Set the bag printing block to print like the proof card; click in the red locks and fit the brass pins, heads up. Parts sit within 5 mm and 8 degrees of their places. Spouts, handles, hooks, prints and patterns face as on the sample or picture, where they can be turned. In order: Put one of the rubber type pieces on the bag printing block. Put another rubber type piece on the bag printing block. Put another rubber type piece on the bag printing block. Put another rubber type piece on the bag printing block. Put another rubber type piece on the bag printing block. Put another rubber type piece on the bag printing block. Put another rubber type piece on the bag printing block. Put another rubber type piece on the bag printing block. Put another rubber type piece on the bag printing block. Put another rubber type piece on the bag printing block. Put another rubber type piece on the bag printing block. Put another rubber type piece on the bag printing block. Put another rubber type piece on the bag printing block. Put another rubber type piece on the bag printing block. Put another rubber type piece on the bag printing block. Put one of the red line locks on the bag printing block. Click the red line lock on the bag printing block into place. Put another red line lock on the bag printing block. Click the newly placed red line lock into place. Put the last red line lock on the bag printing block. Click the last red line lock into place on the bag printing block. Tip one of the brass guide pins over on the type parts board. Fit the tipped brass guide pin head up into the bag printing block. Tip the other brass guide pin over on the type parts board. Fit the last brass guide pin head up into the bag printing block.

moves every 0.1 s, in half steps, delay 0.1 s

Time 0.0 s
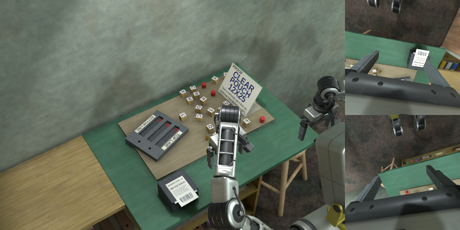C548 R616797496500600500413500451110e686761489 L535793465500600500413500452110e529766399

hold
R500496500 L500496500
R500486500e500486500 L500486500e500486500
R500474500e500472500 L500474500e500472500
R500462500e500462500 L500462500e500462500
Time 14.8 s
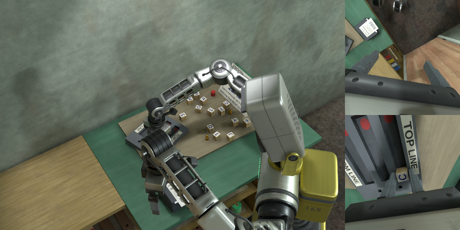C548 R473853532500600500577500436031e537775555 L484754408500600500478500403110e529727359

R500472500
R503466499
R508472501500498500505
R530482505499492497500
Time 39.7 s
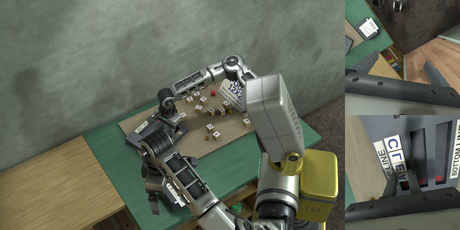C548 R484853545501600500423501564025e550778565 L484754408500600500478500403110e529727359

R500500500499500502506
hold
hold
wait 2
R500486500
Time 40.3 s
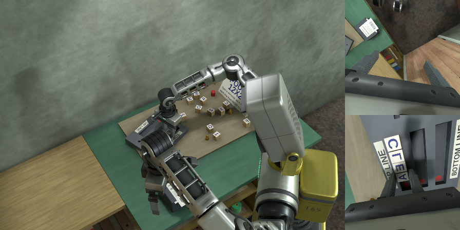C548 R484853545500600500423500564031e550778565 L484754408500600500478500403110e529727359

R502472501
R501462503500502500500
R504462506500508500506
R511474521501526498500
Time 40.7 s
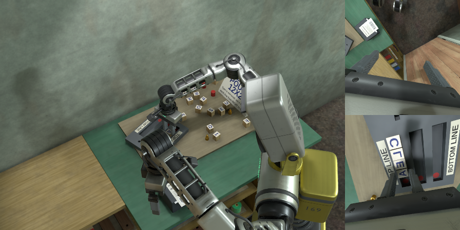C548 R484847546500600500424500565031e552776566 L484754408500600500478500403110e529727359

R521488540500548500500e527490513
R531498562500568500500
R540500574500580500500
R543502582500584500500
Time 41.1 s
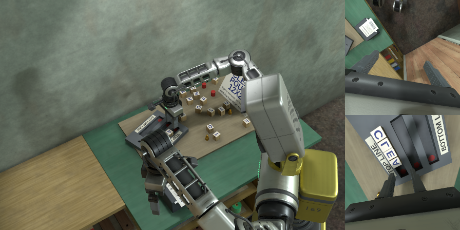C548 R489845556500600500454500589037e560775570 L484754408500600500478500403110e529727359

R542500583500584500500
R542500583500586500500
R543500582501586498500
R545500582501586498500e541504510
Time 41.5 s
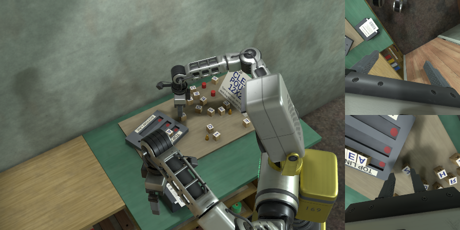C548 R498845573500600500516501599037e571777573 L484754408500600500478500403110e529727359

R542500583502584501500e538504508
R542504583502584501500e532504506
R543510582500586500500
R540518578500584500500
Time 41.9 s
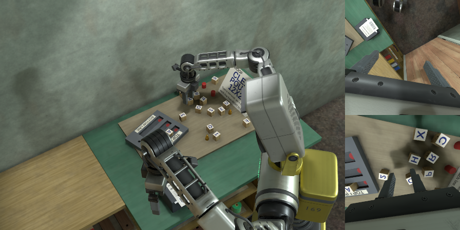C548 R507845589500600500565500576037e576778574 L484754408500600500478500403110e529727359

R537524570500578500500
R527522552501558498500
R517516533501538498500
R507508516500518500500
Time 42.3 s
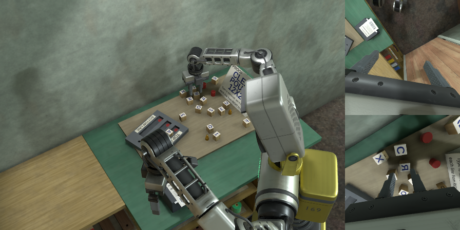C548 R514849603500600500595500530037e579780575 L484754408500600500478500403110e529727359

R502502505502506501500
hold
hold
hold
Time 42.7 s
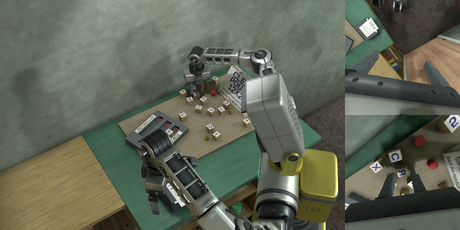C548 R515850605500600500598500522037e579781575 L484754408500600500478500403110e529727359

hold
R500514500
R500528500
R500530500498500499500
R500520500
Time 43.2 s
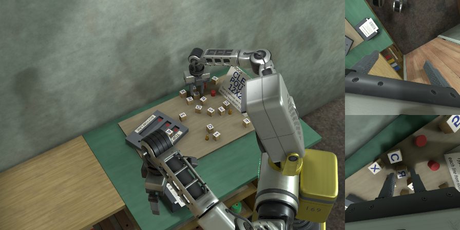C548 R515853605500600501597500522037e579781575 L484754408500600500478500403110e529727359

R500510500
R500504500
hold
R500500500500500500463
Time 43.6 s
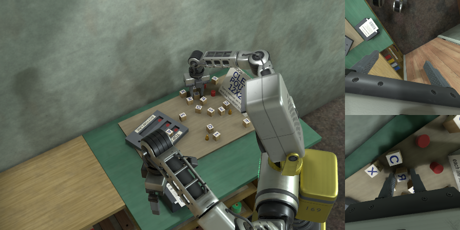C548 R515856605500600500597500522037e578782575 L484754408500600500478500403110e529727359

hold
hold
hold
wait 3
R500486500
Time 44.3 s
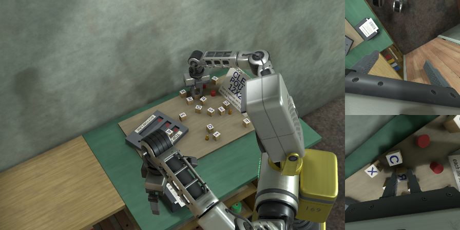C548 R515856605500600500597500522025e578782575 L484754408500600500478500403110e529727359

R500470500
R499450497
R497438490500504500500
R486450469500514500500
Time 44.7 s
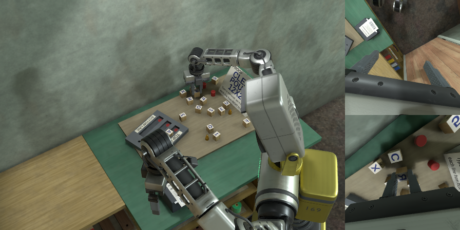C548 R515850605500600500598500522025e579781575 L484754408500600500478500403110e529727359

R473472444500526500500e492484499
R456490416500536500500
R447498395500544500500
R444500385500550500500
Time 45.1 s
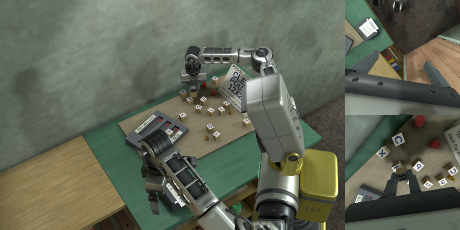C548 R508843591500600500600500501025e577777574 L484754408500600500478500403110e529727359

R443500383498552499500
R441504382498550499500e440482483
R442510385500550500500e433482478
R450518398500550500500e434490476
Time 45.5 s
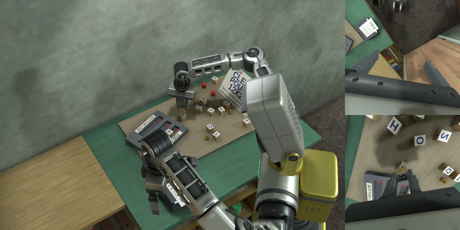C548 R497843569500600500595500469025e568775572 L484754408500600500478500403110e529727359

R460526417499548502500e442498477
R473524448497536501500e464500483
R486516475497524501500
R497506492500512500500
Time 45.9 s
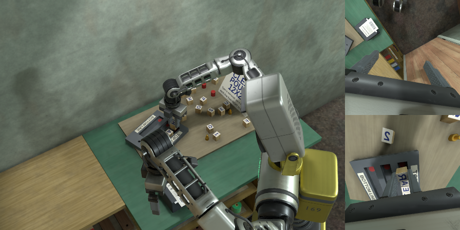C548 R488848551500600500579500439025e556774567 L484754408500600500478500403110e529727359

R501502498500504500500
hold
hold
R500502500
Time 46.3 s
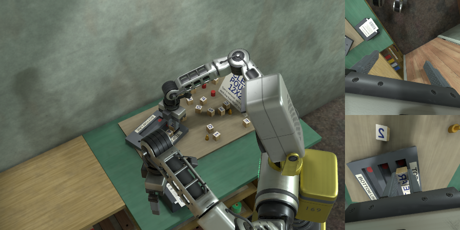C548 R488849551500600500577500436025e555774567 L484754408500600500478500403110e529727359

R499504497
R497508497
R497510497
R499510497
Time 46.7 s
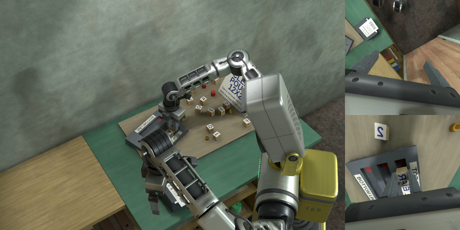C548 R488850550500600500577500436025e555774567 L484754408500600500478500403110e529727359

R500510500
R500512500
R498512499
R499510497
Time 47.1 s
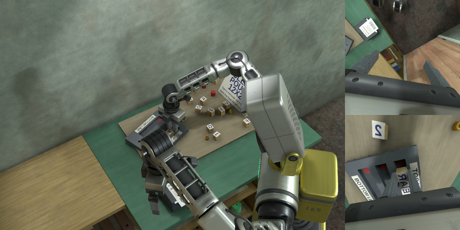C548 R487853550500600500577500436025e554775567 L484754408500600500478500403110e529727359

hold
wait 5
R498498499
hold
hold
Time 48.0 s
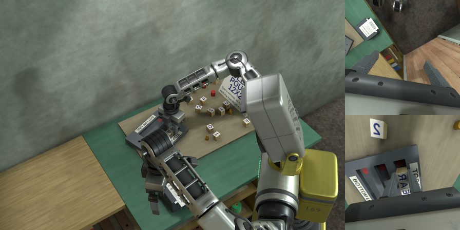C548 R487853550500600500577500436025e554775567 L484754408500600500478500403110e529727359

hold
R500500500500500500510
R500500500500500500506
hold
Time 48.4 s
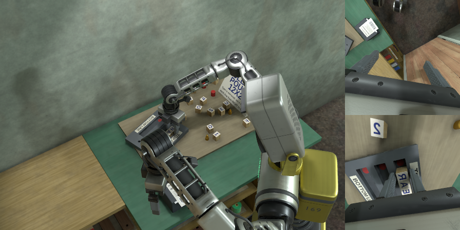C548 R487853549500600500577500436035e554775567 L484754408500600500478500403110e529727359

hold
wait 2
R500488500
R500476500
R501470503500498500500
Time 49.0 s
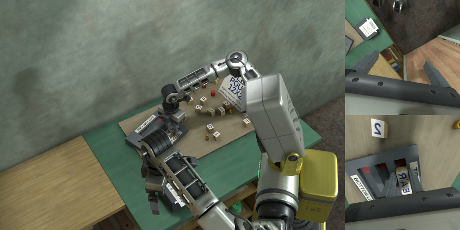C548 R487850549500600500577500436031e554774567 L484754408500600500478500403110e529727359

R505476509500494500506
R520486525500478500500
R535496546500458500500
R553500573500440500500
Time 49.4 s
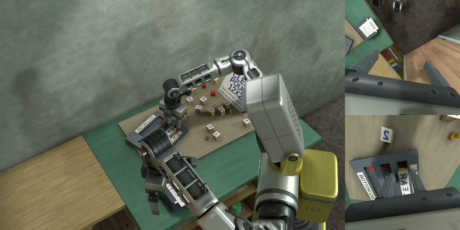C548 R490847553500600500584500446037e557774568 L484754408500600500478500403110e529727359

R567500591500428500500
R576500597500422500500
R578500597500420500500
R577500599500418500500
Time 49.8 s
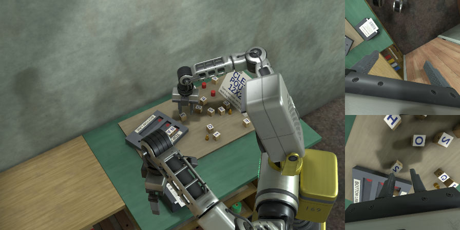C548 R504847572500600499600500495037e573777574 L484754408500600500478500403110e529727359

R573502598502420501500
R564508588502422501500
R553514573503426499500
R534514546501444498500
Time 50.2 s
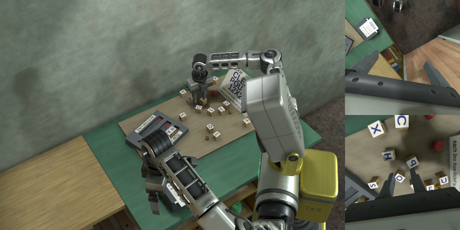C548 R520849593500600500583500556037e590782576 L484754408500600500478500403110e529727359

R516512524501464498500
R505506509500482500500
hold
hold
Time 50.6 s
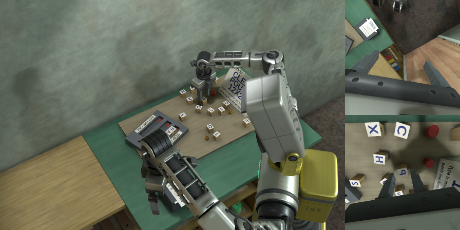C548 R523850596500600500572500569037e591783576 L484754408500600500478500403110e529727359

R498500499
R498504499
R500516500
R501528498e494498498
R501528498e494498500
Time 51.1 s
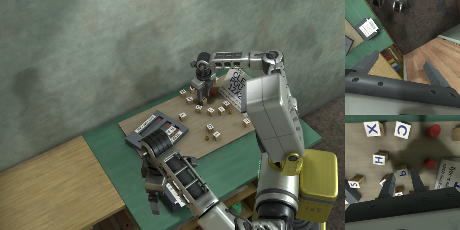C548 R523852596500600500573500569037e590783576 L484754408500600500478500403110e529727359

R500520500e494496498
hold
R499502502
hold
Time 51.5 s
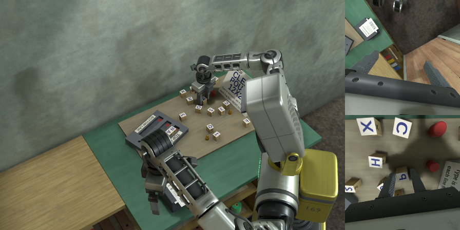C548 R523856596500600500573500569037e589782576 L484754408500600500478500403110e529727359

R500500500500500500463
hold
hold
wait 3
R500486500
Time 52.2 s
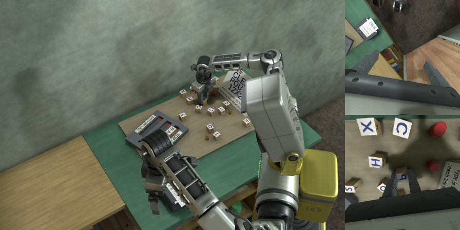C548 R523856596500600500573500569025e589782576 L484754408500600500478500403110e529727359

R498470499
R492452493500508500500
R481444484500520500500
R456458463501538498500
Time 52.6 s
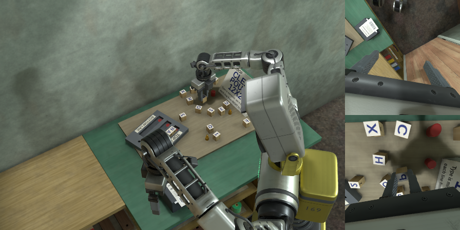C548 R522849595500600500575500566025e590781576 L484754408500600500478500403110e529727359

R430478444501554498500
R409494430500564500500
R400498422499568502500
R397500418500568500500
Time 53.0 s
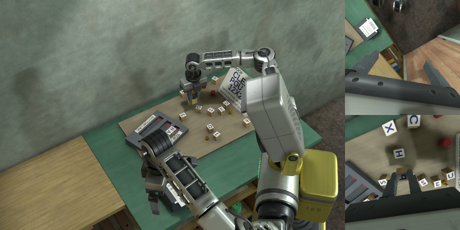C548 R509844585500600500593500537025e579778575 L484754408500600500478500403110e529727359

R397500418500568500500
R400502415500570500500e400482458
R403500412499570502500
R409500408501568503500
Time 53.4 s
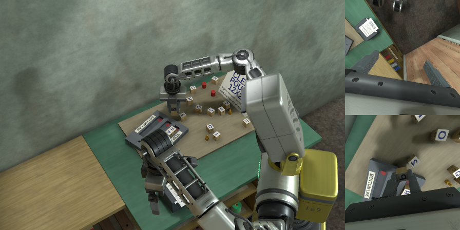C548 R487844568501600500599499487025e557774568 L484754408500600500478500403110e529727359

R418504403500566500500
R429512407500554500500
R444518420499540502500
R465518447499522502500
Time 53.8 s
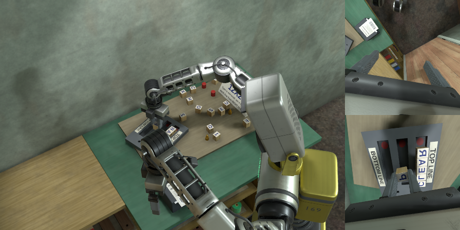C548 R467846545501600500581500442025e536775553 L484754408500600500478500403110e529727359

R484514474
R495508491
hold
hold
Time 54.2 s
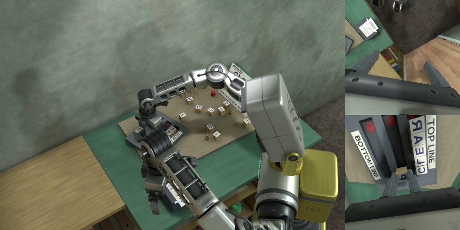C548 R464849540500600500577500436025e533776551 L484754408500600500478500403110e529727359

hold
R500502500
R500504500
R501508498
R499510497
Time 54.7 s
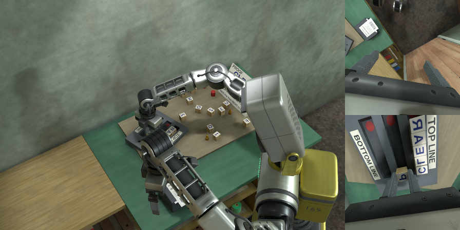C548 R464849540500600500577500437025e533776551 L484754408500600500478500403110e529727359

R499512497
R498512499
R500512500
R498510499
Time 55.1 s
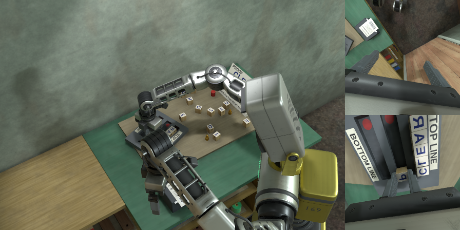C548 R464852540500600500577500437025e533777550 L484754408500600500478500403110e529727359

R498508499
hold
R500502500
hold
hold
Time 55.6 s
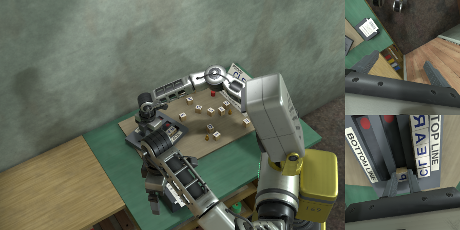C548 R464853539500600500577500437025e532778550 L484754408500600500478500403110e529727359

R500500500500500500510
R500500500500500500506
hold
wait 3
R500486500
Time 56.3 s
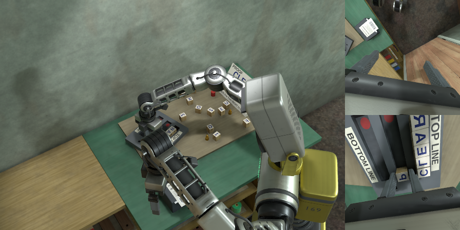C548 R464853539500600500577500437031e532778550 L484754408500600500478500403110e529727359

R500472500
R504460501
R510460508500498500506
R529474524500494500500
